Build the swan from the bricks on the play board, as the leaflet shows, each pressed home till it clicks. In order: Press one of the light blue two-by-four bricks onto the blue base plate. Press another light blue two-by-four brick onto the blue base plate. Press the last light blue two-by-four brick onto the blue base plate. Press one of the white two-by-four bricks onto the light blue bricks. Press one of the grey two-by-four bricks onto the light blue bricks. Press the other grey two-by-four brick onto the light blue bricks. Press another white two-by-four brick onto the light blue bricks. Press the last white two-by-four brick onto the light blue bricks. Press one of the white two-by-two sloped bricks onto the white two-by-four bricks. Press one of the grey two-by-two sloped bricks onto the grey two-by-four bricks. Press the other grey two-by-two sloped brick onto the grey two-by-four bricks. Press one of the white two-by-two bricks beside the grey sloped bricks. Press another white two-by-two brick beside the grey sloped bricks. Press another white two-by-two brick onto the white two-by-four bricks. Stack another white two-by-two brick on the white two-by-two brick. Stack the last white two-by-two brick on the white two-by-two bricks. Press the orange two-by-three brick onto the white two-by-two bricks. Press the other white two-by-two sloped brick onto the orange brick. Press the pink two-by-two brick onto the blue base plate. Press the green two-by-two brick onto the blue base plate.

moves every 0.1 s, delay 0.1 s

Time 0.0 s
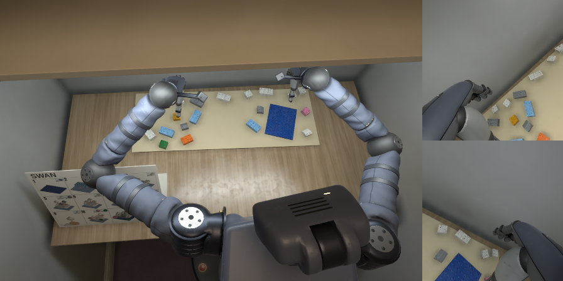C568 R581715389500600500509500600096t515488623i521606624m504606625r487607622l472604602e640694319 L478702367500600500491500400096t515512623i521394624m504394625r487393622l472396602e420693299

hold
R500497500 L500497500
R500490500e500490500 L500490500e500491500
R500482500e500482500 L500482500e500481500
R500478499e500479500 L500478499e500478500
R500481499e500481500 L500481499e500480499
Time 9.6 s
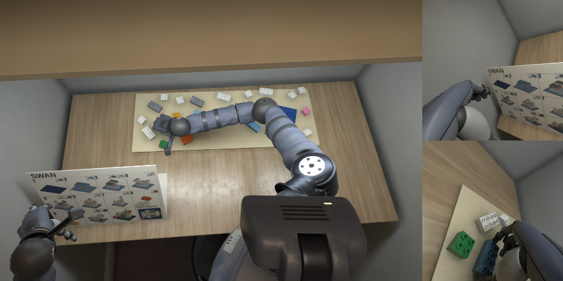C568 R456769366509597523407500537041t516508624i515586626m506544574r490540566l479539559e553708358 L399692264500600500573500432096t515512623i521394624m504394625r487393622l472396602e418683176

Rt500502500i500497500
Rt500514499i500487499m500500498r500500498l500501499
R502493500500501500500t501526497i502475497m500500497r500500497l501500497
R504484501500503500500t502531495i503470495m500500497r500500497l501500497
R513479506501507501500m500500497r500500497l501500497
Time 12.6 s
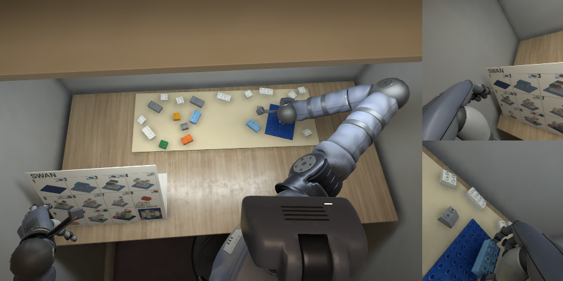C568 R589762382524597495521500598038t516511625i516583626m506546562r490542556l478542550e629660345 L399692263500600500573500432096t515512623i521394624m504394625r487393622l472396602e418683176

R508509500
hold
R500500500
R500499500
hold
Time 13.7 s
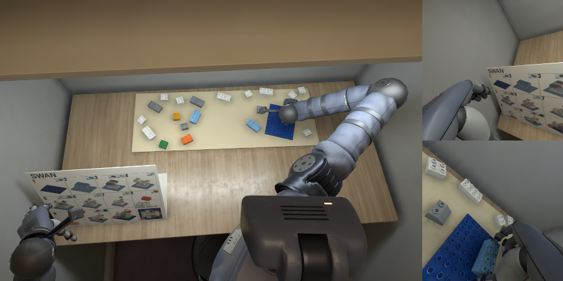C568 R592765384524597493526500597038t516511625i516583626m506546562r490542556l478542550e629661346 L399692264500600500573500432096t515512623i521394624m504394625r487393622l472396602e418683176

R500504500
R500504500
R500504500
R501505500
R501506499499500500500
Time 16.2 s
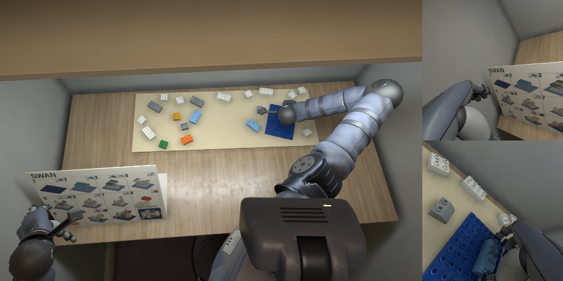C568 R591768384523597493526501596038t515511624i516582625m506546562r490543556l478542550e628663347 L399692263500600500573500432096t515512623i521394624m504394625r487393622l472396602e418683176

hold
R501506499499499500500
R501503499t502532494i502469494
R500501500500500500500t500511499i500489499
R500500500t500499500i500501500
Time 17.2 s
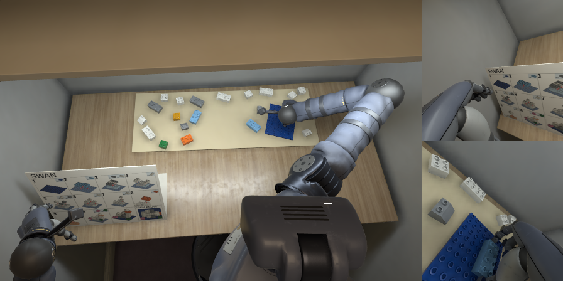C568 R591768384524597493526500597046t515506624i517588625m506545563r490543556l478542551e628663347 L399692264500600500573500432096t515512623i521394624m504394625r487393622l472396602e418683176

R500483499500502500500t500498500i499501500m500500506r500498507l501498505
R498482496501508501500m500500506
R496485492501516502500t500498500i499502500m500499505r500499503l500500502
R492490487501523502500m500499504r500500502l500500502
R489494482501526503500r500500502
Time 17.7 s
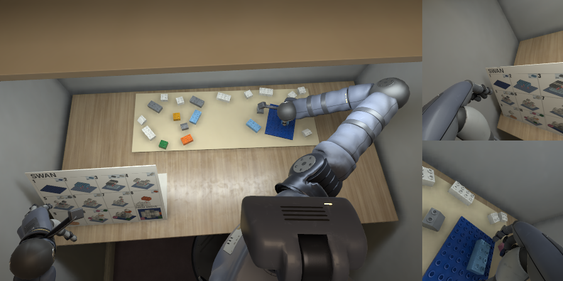C568 R590760381520598491542500591052t515501624i515592626m506544573r490540564l478540556e629660346 L399692263500600500573500432096t515512623i521394624m504394625r487393622l472396602e418683176

R488497479501527503500i500501500l500500502
R488498478502528502500r500500501l500500502
R488499479502528502500
R487500481502528502500
R486500484502528502500
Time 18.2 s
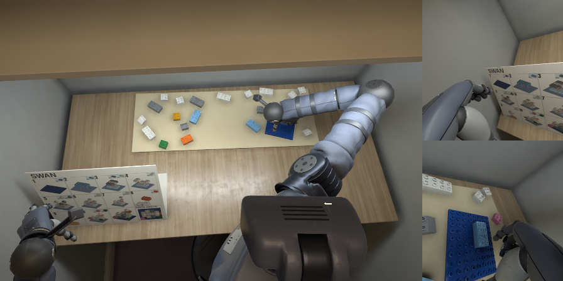C568 R583758370509599487582500558054t515499624i515594625m506544574r490540566l478539559e625668350 L399692264500600500573500432096t515512623i521394624m504394625r487393622l472396602e418683176

R485501488503527501500
R483501492503527501500
R481500496503528501500
R480500501503528500500
R479500505503528500500
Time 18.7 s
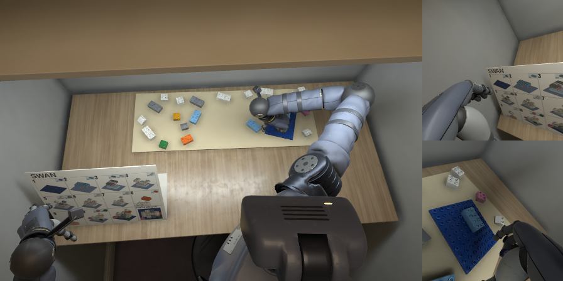C568 R573758365501600490600500509054t515499624i515594626m506544574r490540566l478539559e619678354 L399692264500600500573500432096t515512623i521394624m504394625r487393622l472396602e418683176

R478500508503528500500e481513509
R478501510503527500500
R477501511503527499500
R478502511503527499500
R480502509503524499500
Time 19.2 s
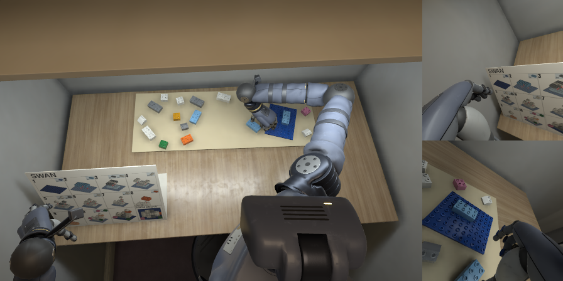C568 R561759371499600496591499458054t515499624i515594626m506544574r490540566l478539559e608687359 L399692264500600500573500432096t515512623i521394624m504394625r487393622l472396602e418683176

R484503506503520499500
R490504503502515499500
R494505501501510500500
R498504500500505500500
hold
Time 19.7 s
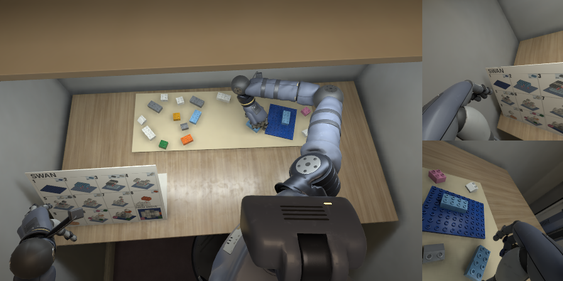C568 R554761374500600500574500433054t515499624i515594626m506544574r490540566l478539559e602691361 L399692264500600500573500432096t515512623i521394624m504394625r487393622l472396602e418683176

hold
hold
R500507501
R500514502t500504500i500496500
R500516502t500505500
R500515502t500505500i500496500
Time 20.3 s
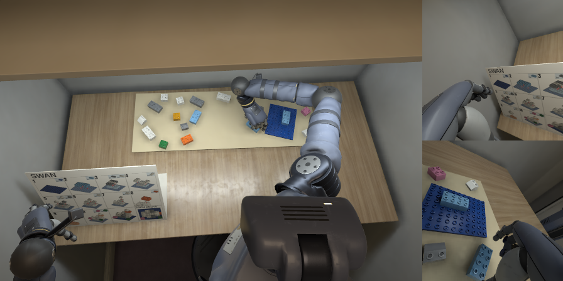C568 R554764374500600499574500432053t515500624i515593626m506544574r490540566l478539559e601693361 L399692263500600500573500432096t515512623i521394624m504394625r487393622l472396602e418683176

R499512500t500505500i500496500
R500508499t500505500i500496500
Rt500505500i500496500
R500501500t500504500i500496500
Rt500504500i500496500
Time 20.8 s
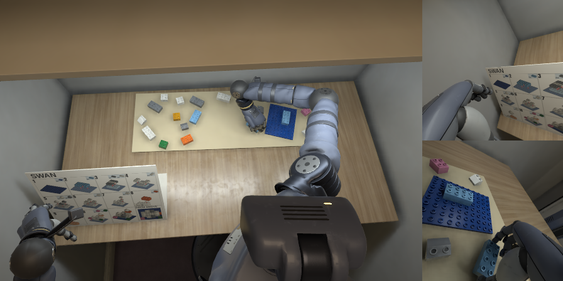C568 R554770374500600500574500432042t515508624i515586625m506544574r490540566l478539559e600695360 L399692264500600500573500432096t515512623i521394624m504394625r487393622l472396602e418683176

Rt500505500i500495500
R500498500t501516499i502483499m500500498r500501498l501500498
R501492499501502500500t502527496i503472496m500500497r500500497
R503486497501506500500t502530495i503470495m500500497r500500497l501500497
R511482491500513500500t502532494i502469494m500500497r500500497
R519480485499519500500m500500497r500500497l501500498
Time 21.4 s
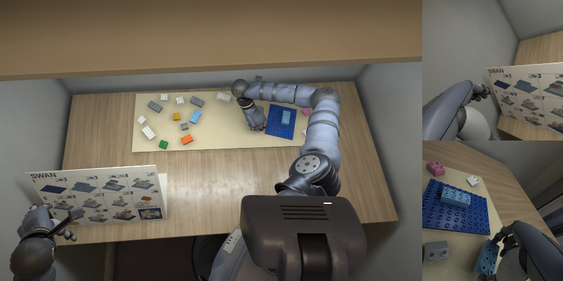C568 R555766374500600501571500429038t515511624i516583626m506544571r490540563l479539557e602693360 L399692264500600500573500432096t515512623i521394624m504394625r487393622l472396602e418683176

R530482483500524500500m500500497r500500497l500500498
R537487485500528500500m500500497r500500497l500500498
R537492496499529501500
R532495509499529501500m500500497r500501498l500501498
R527498524500529500500
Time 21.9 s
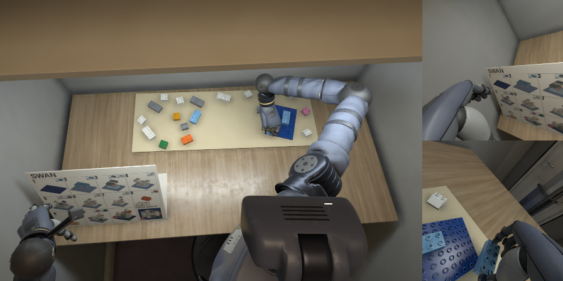C568 R570758367500600500532500405037t515511625i514583625m506544567r491540559l479539554e619677354 L400692263500600500573500432096t515512623i521394624m504394625r487393622l472396602e418683176

R522500535500528500500m500500497r499501498l500501498
R517502536500525500500
R514503531500521500500m500501498r499501499l500501499
R510505521500515500500
R506506512500510500500
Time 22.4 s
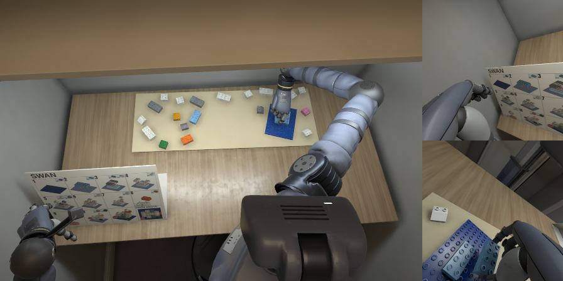C568 R582759382500600500484500401038t515511625i514583625m506544563r490541557l478541551e622674352 L399692264500600500573500432096t515512623i521394624m504394625r487393622l472396602e418683176

R503505505r500502499
R501502501501501500500
hold
hold
hold
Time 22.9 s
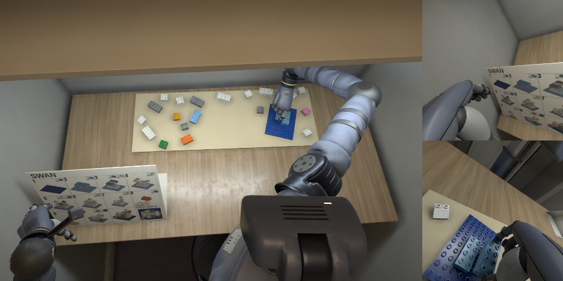C568 R584761386500600500475500403038t515511625i514583625m506545562r490543556l478542551e621675353 L399692264500600500573500432096t515512623i521394624m504394625r487393622l472396602e418683176

hold
R500502500500500499500
R500505499499500499500
R500508499
R500510500
R501510500
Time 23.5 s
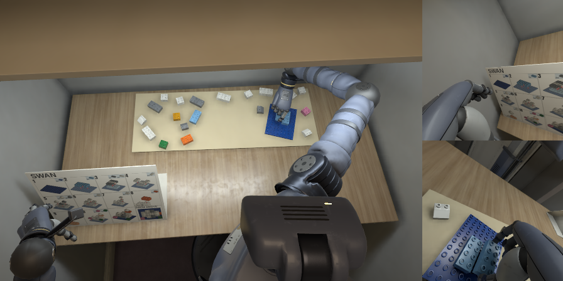C568 R584763385501600499475500403038t515511625i514583625m506545562r490543556l478542551e621676353 L399692264500600500573500432096t515512623i521394624m504394625r487393622l472396602e418683176

R501509499
R500507499
R500505500
R501505500
R501505500
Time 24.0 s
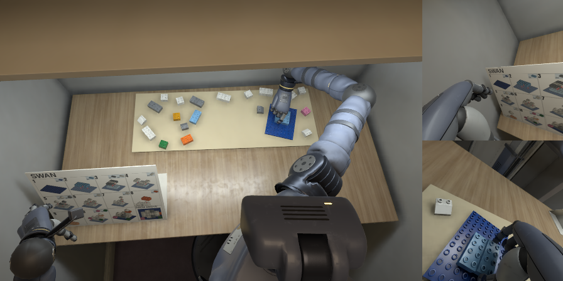C568 R584767385501600499475500403038t515511625i514583625m506545562r490543556l478542551e619679354 L399692264500600500573500432096t515512623i521394624m504394625r487393622l472396602e418683176

R501506500
R500506499
R500506499
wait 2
R501508499t503539490i505462490
R501510499t503540489i505460489
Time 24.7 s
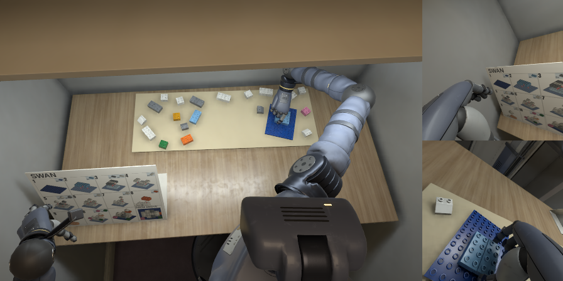C568 R584768385501600500475500403038t515511624i514583625m506545562r490543556l478542551e619679354 L399692263500600500573500432096t515512623i521394624m504394625r487393622l472396602e418683176

R501511499t504541489
R502512499
R504512499
R506509498497500500500
R500509500
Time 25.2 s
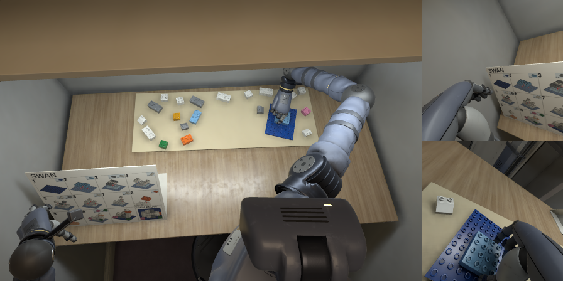C568 R585769385500600500475500403038t513511624i513582625m506545562r490543556l478542551e619679354 L399692263500600500573500432096t515512623i521394624m504394625r487393622l472396602e418683176

R495509501499499499500
R500509499502499499500
R506509497503500499500
R501509499502500499500
R495509501
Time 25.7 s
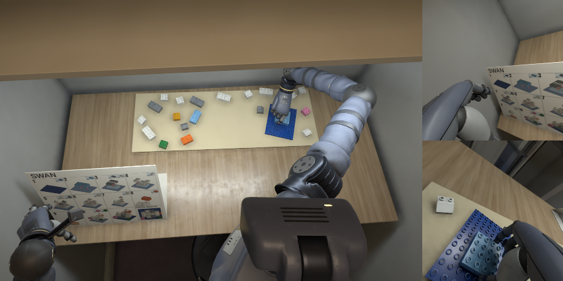C568 R585769385501600502475502403038t513510624i513582625m506545562r490543556l478542551e620678353 L399692263500600500573500432096t515512623i521394624m504394625r487393622l472396602e418683176

R497509501499500500500
R502509500498500501500
R502509500498500500500
hold
hold
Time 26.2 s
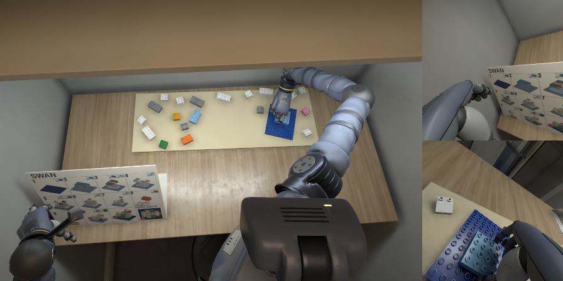C568 R584769385501600500475501403038t514510624i514582625m506545562r490543556l478542551e619679354 L399692263500600500573500432096t515512623i521394624m504394625r487393622l472396602e418683176

hold
R501506500
R500502500t503532494i504470494
R500500500499500500500t501511499i502490499
R500499500t500499500i500501500
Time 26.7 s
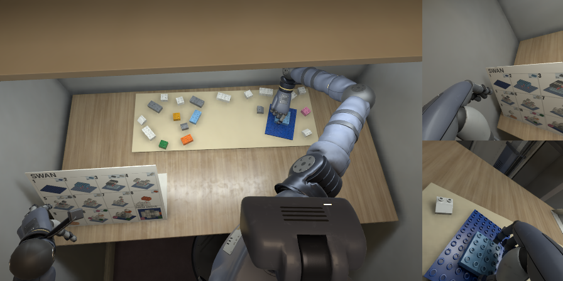C568 R584768385501600500475501403038t514510624i514582625m506545562r490543556l478542551e619679354 L399692263500600500573500432096t515512623i521394624m504394625r487393622l472396602e418683176

Rt500498500i500502500
Rt500497500i500502500
R500499500t500497500i500503500
R500497500t500492500i500508500m500499505r500498504l501498502
R500490500t500495500i500505500m500499506l501498505
